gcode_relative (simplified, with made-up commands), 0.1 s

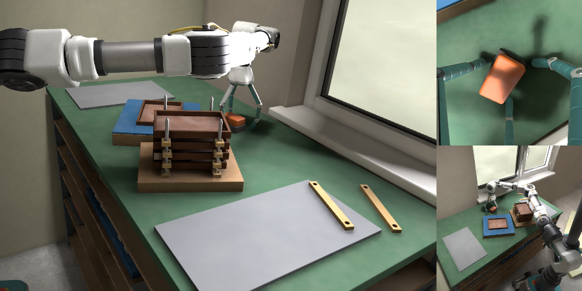R 380 -748 812, 0 0 -100, 59 -81 0, 92, tips 0 -53 200, 45 26 199, -45 26 200. Base. Camera -738 -484 1290, 88 -17 -44, -15 -99 8

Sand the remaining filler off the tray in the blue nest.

G91 G1 X0.0 Y0.0 Z0.0 A0.0 B0.0 C0.0 S91.1
M100 (thumb) 0.0 1.1 0.0
M100 (index) -1.7 -0.5 0.0
M100 (middle) 0.9 -0.5 0.0
